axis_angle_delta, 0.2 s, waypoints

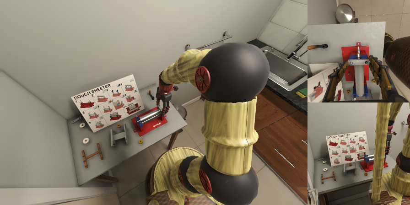R 456 -19 1014, -1 7 -100, -98 -20 -1, 71. Base. Camera 44 169 1733, 54 -18 -82, -31 -95 0

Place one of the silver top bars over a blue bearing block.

position: 0.1 0.0 -0.6; gripper: 6.2
base: 0.0 0.0 0.0
